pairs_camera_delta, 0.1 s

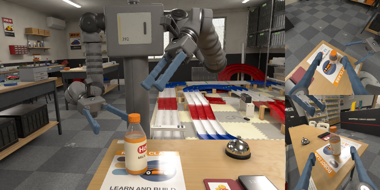R -97 96 674, 69 41 -59, -69 14 -71, 124. L 31 -32 576, -59 78 -19, -38 -6 92, 72. Camera 1049, -3 -98 -21

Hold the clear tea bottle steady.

R: position x=+20 y=+27 z=-19 rotation rx=+1.0 ry=+4.8 rz=+0.3 | L: position x=-34 y=+23 z=-13 rotation rx=+7.7 ry=+5.7 rz=-4.3
